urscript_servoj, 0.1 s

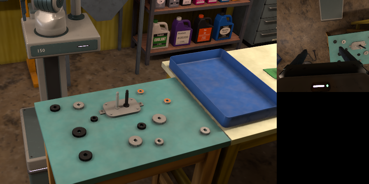R joints 37 6 11 102 -1 72 -26, 432 -191 1164, 0 0 -100, 0 100 0, 110. Torso joints 535. Base. Camera 1629 -169 1676, -75 31 -58, 34 94 7
servoj([0.6490, 0.1039, 0.1930, 1.7844, -0.0207, 1.2544, -0.4507])
rq_move(0)
set_torso([0.535])
set_base([0.000, 0.000, 0.0000])

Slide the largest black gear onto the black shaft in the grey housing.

servoj([0.6485, 0.1057, 0.1934, 1.7831, -0.0215, 1.2550, -0.4495])
set_base([0.039, 0.000, 0.0000])
